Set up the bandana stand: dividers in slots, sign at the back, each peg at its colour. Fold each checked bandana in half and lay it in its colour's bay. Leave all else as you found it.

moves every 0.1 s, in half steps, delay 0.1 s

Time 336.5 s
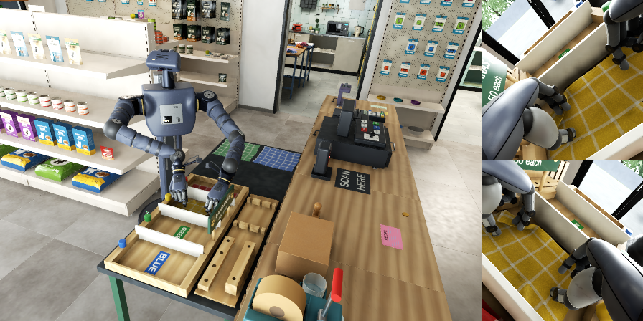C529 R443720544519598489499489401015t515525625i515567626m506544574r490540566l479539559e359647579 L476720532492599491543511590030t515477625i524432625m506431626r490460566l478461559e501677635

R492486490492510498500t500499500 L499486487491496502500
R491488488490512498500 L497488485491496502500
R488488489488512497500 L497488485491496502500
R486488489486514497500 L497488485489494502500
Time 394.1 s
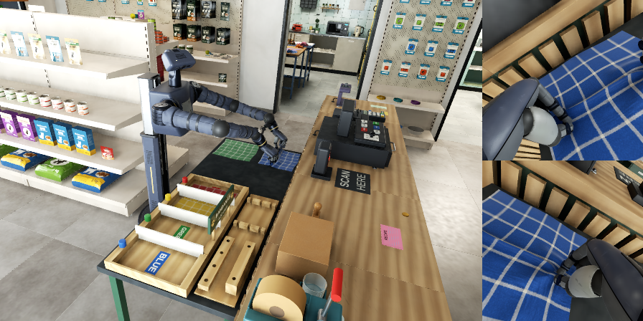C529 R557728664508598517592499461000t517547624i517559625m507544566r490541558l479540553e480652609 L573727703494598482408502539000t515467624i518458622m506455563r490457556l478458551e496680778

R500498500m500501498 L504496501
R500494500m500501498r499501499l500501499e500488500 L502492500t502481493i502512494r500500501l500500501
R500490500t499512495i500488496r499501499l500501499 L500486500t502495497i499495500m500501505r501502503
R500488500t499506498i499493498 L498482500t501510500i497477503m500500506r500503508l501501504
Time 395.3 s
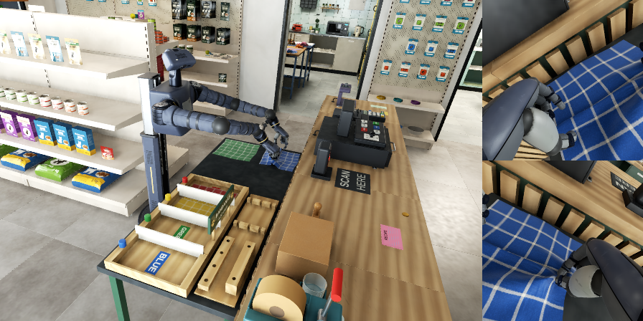C529 R558721664508598517592500461000t514547623i516560625m507545562r490543556l478542551e480648609 L574720703494598482408501539025t515481624i515426626m506456574r490460565l478460558e498677777

R502492499
Ll501501501
R500498500 L500500500
hold
hold
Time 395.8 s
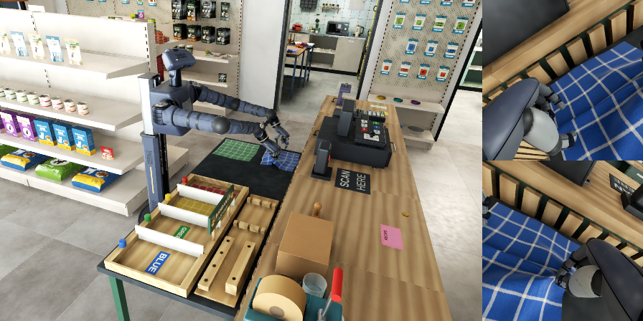C529 R559720664508598517592500461000t514547623i516560625m507545562r490543556l478542551e480648608 L575720702494598482408501539025t515481624i515426626m506456574r490460566l479461560e498677776

hold
L500504498
L500508498
L500516498
L501520496500500498500
L501520496
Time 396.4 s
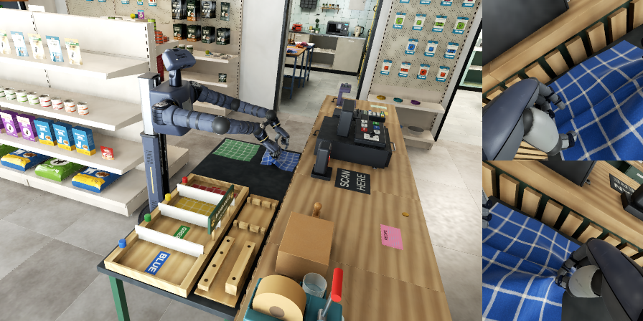C529 R559720664508598517592500461000t514547623i516560625m507545562r490543556l478542551e480648608 L576721702494598482408501539025t515481624i515426626m506456574r490460566l479461560e498678776

L500518498
L500516500498500500500
L500514500
L500510500
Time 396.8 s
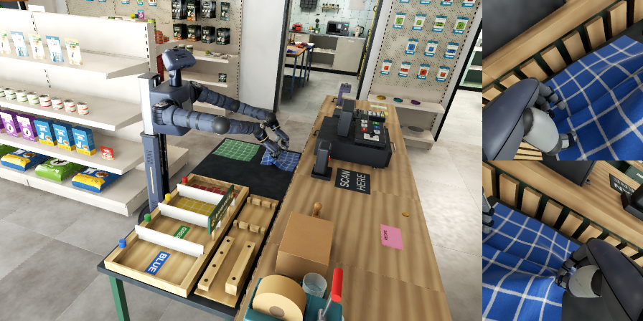C529 R559720664508598517592500461000t514547623i516560625m507545562r490543556l478542551e480648608 L576725701495598482408502539025t515481624i515426626m506456574r490460566l479461560e498679775

hold
L498502500
hold
hold
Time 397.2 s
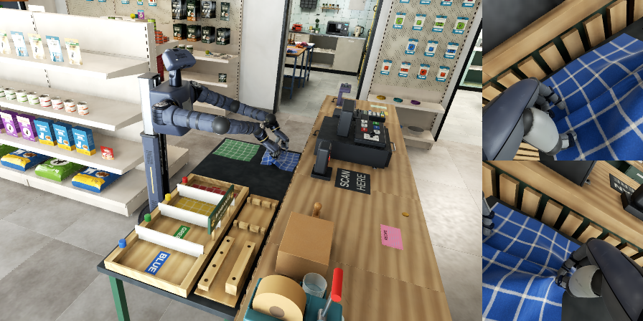C529 R559720664508598517592500461000t514547623i516560625m507545562r490543556l478542551e480648608 L576727701495598482408502539025t515481624i515426626m506456574r490460566l479461560e497680775

L500500500t500500501
Lt500497501i500505500
Lt500496501
Lt500494500i500506500
Lt500493500i500506500
Lt500493500i500506500
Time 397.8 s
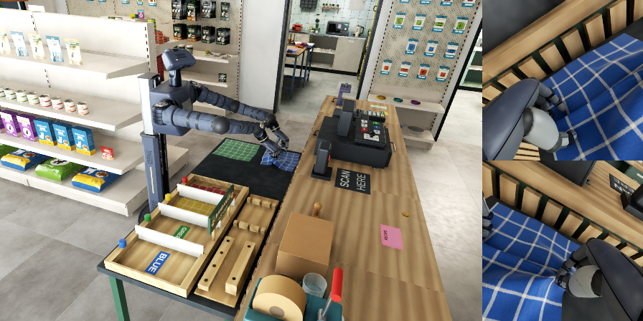C529 R559720664508598517592500461000t514547623i516560625m507545562r490543556l478542551e480648608 L576727701495598482408502539021t515479625i515431626m506456574r490460566l479461560e497680775

Lt500493500i500506500
Lt500492499i500506500
Lt500491499i500506500
Lt500492499i501506500
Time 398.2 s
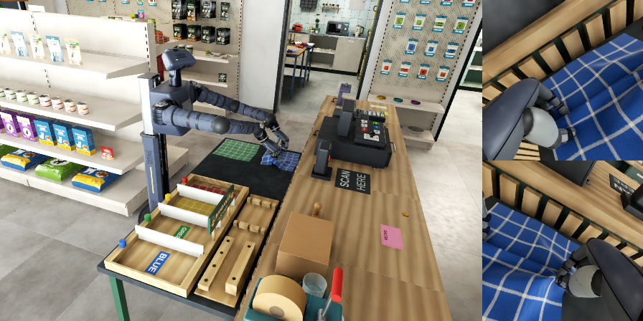C529 R559720664508598517592500461000t514547623i516560625m507545562r490543556l478542551e480648608 L576727701494598482408502539012t515474625i515438626m506456574r490460566l479461560e497680775

Lt500498500i501506500
Li501506500
Li501507499
Li501507498
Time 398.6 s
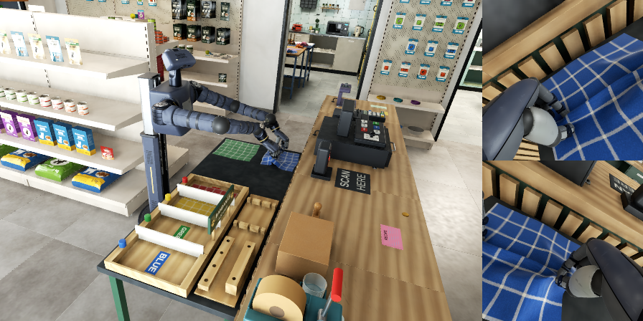C529 R559720664508598517592500461000t514547623i516560625m507545562r490543556l478542551e480648608 L576727701495598482408502539004t515469625i516444626m506456574r490460566l479461560e497680775

Li501506498
hold
hold
hold
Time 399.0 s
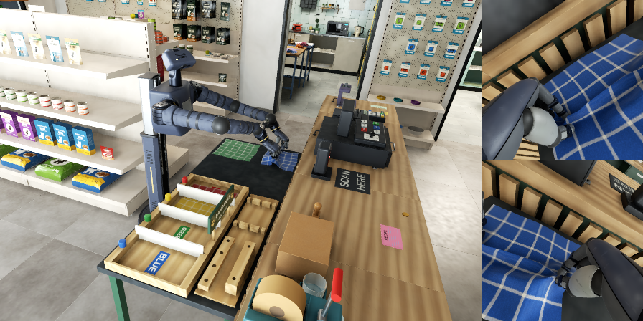C529 R559720664508598517592500461000t514547623i516560625m507545562r490543556l478542551e480648608 L576727701495598482408502539001t515470625i517451625m506456574r490460566l479461560e497680775

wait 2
Lt500492498
Lt501484495i501509496m500500497r500500498l500499498
Lt502477492i503516492r500500497l501500497
Lt503479492i504518491m500500497l501500497
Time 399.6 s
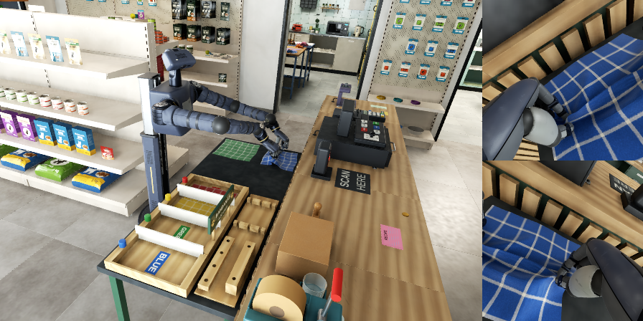C529 R559720664508598517592500461000t514547623i516560625m507545562r490543556l478542551e480648608 L576727701494598482408502539000t515466624i517451624m506456574r490460566l479461559e497680775

Lm500500497r500500497l501500497
Lm500500497r500500497
Lm500500497l500500498
Lm500500497r500500497l500500498
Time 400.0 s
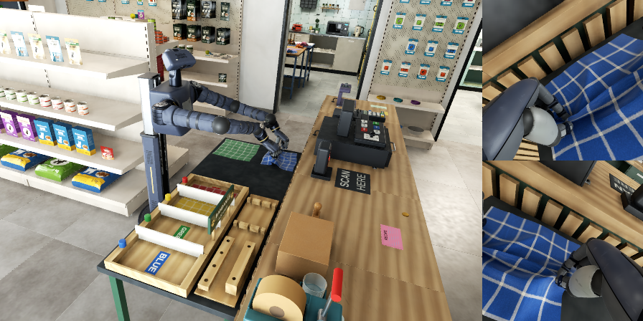C529 R559720664508598517592500461000t514547623i516560625m507545562r490543556l478542551e480648608 L576727701495598482408502539000t515465624i517452624m506456569r490460562l479461555e497680775

Lt503479492m500500497l500500498
L500496500m500500497r500499497l500499498
R500496500 L500492500m500500497l500499498
R498494500 L500486500r500499498
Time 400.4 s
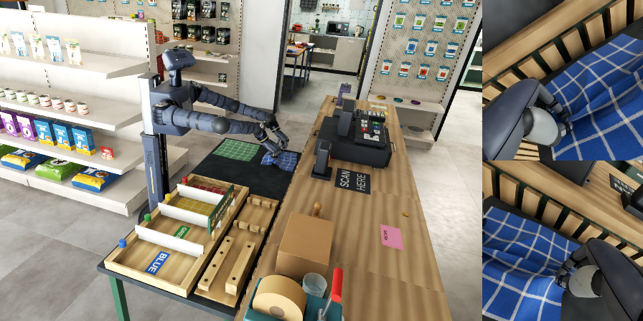C529 R559720664508598517592500461000t514547623i516560625m507545562r490543556l478542551e480648608 L576727701495598482408502539000t515465624i517452624m506456566r490460559l479460553e497680775

R498490500500498500500 L500480500502498500500m500499498r500499499l500499499
R498488500 L500474500r500499499
R498488500500498500500 L500470500500498502500l500499499
R498488500 L500470500500498502500r499499499
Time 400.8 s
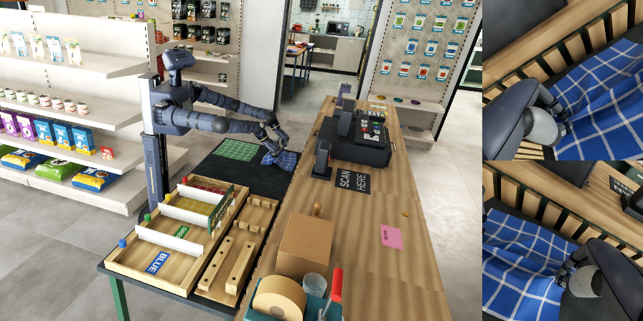C529 R559718664508598518593500462000t514547623i516560625m507545562r490543556l478542551e479647608 L576723701495598482407502538000t515465624i517452624m506455563r490458557l478459551e498679775

R500486500500498502500 L500470500501498502500
R498482500 L500468500r500499499
R498478500500498500500e497484495 L500464500500498500500
R496470499e497476495 L498460501e506480508
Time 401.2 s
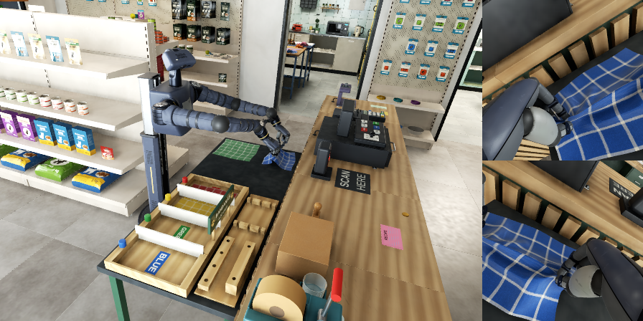C529 R558715664507598517593500463000t514547623i516560625m507545562r490543556l478542551e479645607 L576716701494598483407500537000t515465624i517452624m506455563r490458556l478458551e499676775

R496462501 L498456501500500500500e506476508
R493454503 L495452503
R493450503500502500500 L496450501500502502500
R491450502 L496450501
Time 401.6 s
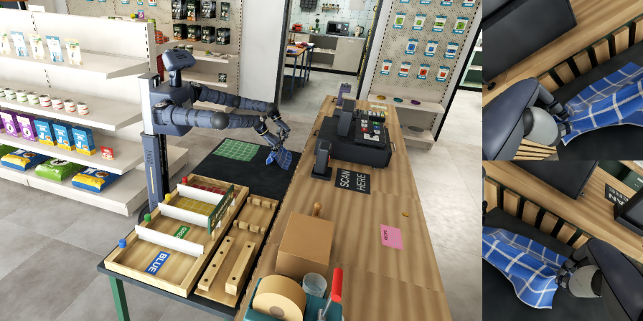C529 R557707664507598518593500464000t514547623i516560625m507545562r490543556l478542551e478640606 L575707702494598483407500536000t515465624i517452624m506455563r490457556l478458551e500672777

R493450503 L496448501500502500500
R493448503 L496448501
R493448503500502500500e496470501 L496448501500502500500
R493450503e494468501 L496450501
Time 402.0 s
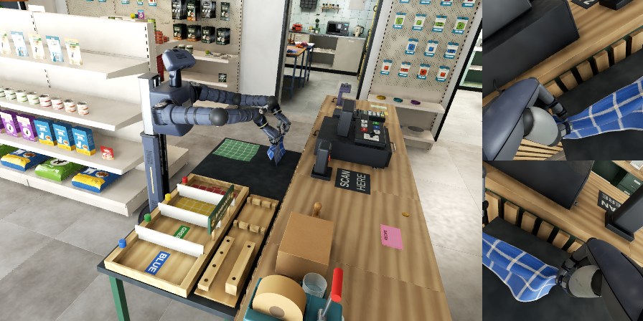C529 R556696665507598518593500463000t514547623i516560625m507545562r490543556l478542551e477635605 L574696702493598482407500537000t515465624i517452624m506455563r490457556l478458551e501667777

R493450504e494470501 L495450503500502500500
R493454503500502502500 L495456503
R496462501 L496462501
R496474501 L498472500
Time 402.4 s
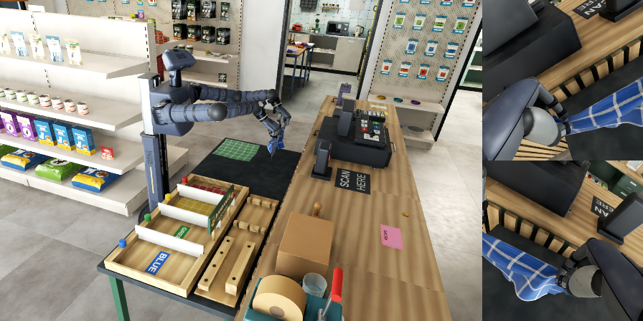C529 R555686665507598517592500462000t514547623i516560625m507545562r490543556l478542551e476628605 L574686702493598483408500538000t515465624i517452624m506455563r490457556l478458551e502663777

R498482501 L500480500500502500500
hold
hold
hold
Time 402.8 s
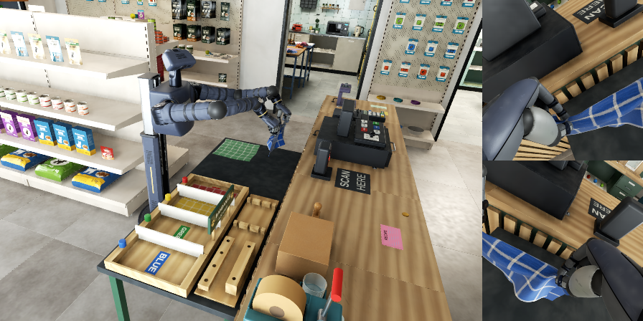C529 R554682665507598517592500461000t514547623i516560625m507545562r490543556l478542551e475627605 L573682702493598483408500539000t515465624i517452624m506455563r490457556l478458551e503661777

hold
hold
hold
hold
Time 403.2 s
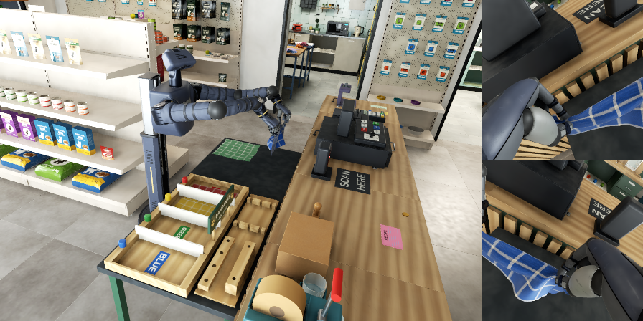C529 R554682665507598517592500461000t514547623i516560625m507545562r490543556l478542551e475627605 L573682702493598483408500539000t515465624i517452624m506455563r490457556l478458551e503661777

hold
hold
hold
hold
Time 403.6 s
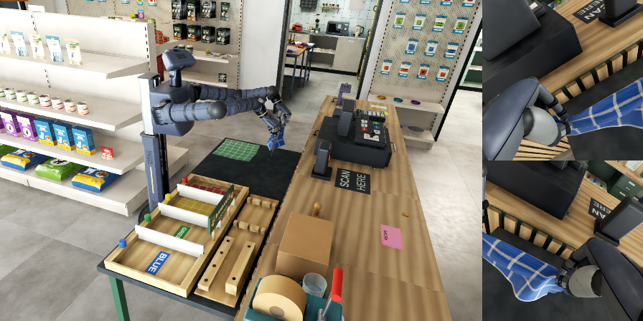C529 R554682665507598517592500461000t514547623i516560625m507545562r490543556l478542551e475627605 L573682702493598483408500539000t515465624i517452624m506455563r490457556l478458551e503661777

hold
hold
hold
hold
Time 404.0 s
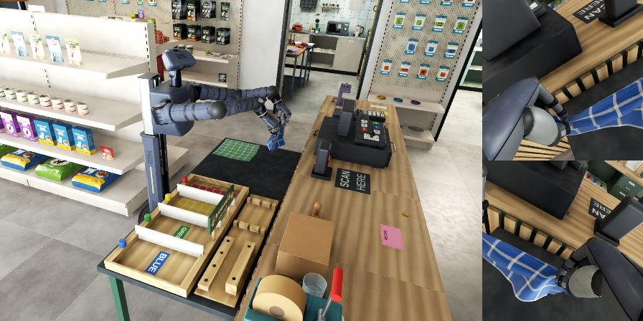C529 R554682665507598517592500461000t514547623i516560625m507545562r490543556l478542551e475627605 L573682702493598483408500539000t515465624i517452624m506455563r490457556l478458551e503661777

hold
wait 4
R498496500500500498500 L498496500
R494494501499500498500 L496492501
R489488504497498495500 L493488503502502499500
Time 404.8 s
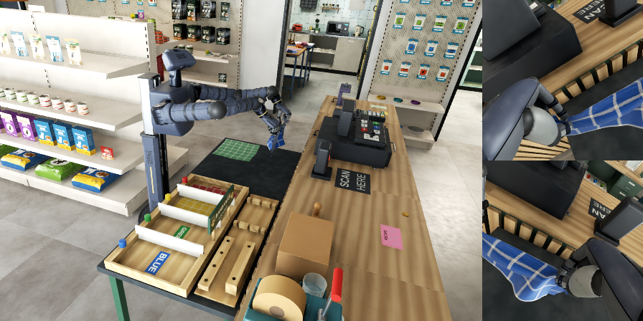C529 R554682665507598517592500461000t514547623i516560625m507545562r490543556l478542551e475627605 L573682702493598483408500539000t515465624i517452624m506455563r490457556l478458551e503661777

R484484507495498495500 L491484504504504499500
R482480508495498495500 L487480503504506499500
R479478509496496493500 L487476503502506499500
R477476509496496493500 L486476505502506499500
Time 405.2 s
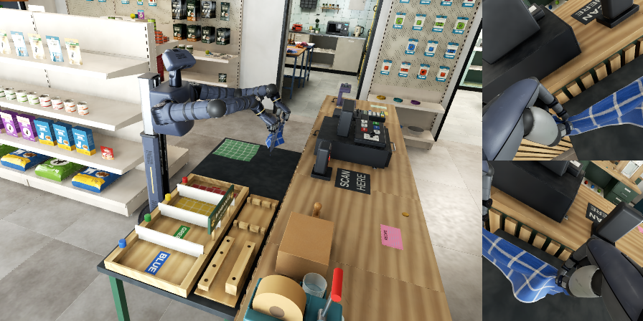C529 R551679667510598515593496463000t514547624i516560625m507545562r490543556l478542551e474624604 L571679703493599485409500541000t515465624i517452624m506455563r490457556l478458551e503659777

R477478509494496492500 L486476505504506499500
R477478509494496492500e490476500 L487476503505506497500
R479478509494498492500 L487476503505506497500
R482478508496498493500 L487478503
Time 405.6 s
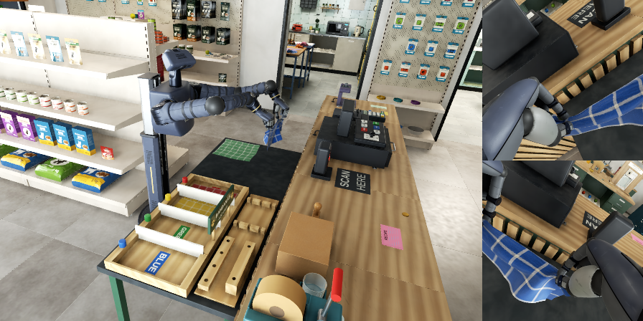C529 R547674668516598511593489466000t514547624i516560625m507545562r490543556l478542551e472620603 L569674704494599488411500545000t515465624i517452624m506455563r490457556l478458551e503657778

R484482508497498495500 L489480504502504499500e498484508
R486488505497498495500 L493486503
R493492503 L496492501502502500500
R496496501
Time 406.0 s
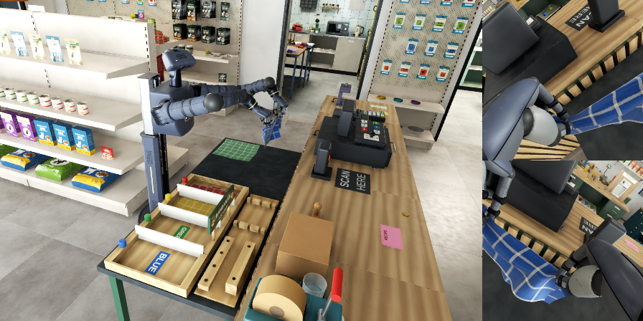C529 R543670670520598508593483467000t514547624i516560625m507545562r490543556l478542551e471617604 L566670705495599490412500548000t515465624i517452624m506455563r490457556l478458551e503654779

L500500500500502500500
R500500500
hold
hold
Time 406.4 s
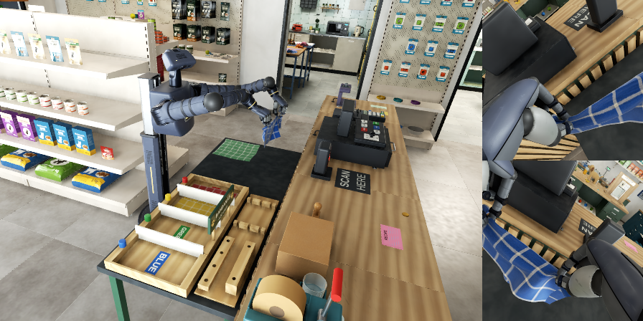C529 R543670670521597508593483468000t514547624i516560625m507545562r490543556l478542551e471616603 L566669705495599491413500549000t515465624i517452624m506455563r490457556l478458551e503654779

hold
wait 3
B500500497
B500500491
B500500483
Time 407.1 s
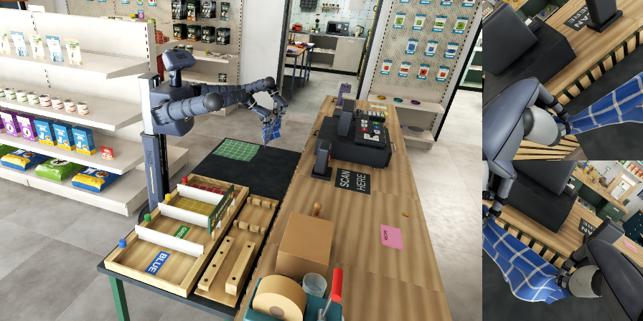C529 R543670669521598508593483467000t514547624i516560625m507545562r490543556l478542551e471617603 L566669704495599491413500549000t515465624i517452624m506455563r490457556l478458551e503654779

B500500476
R499500496 L499498496 B500500471
B500500465
B500500459
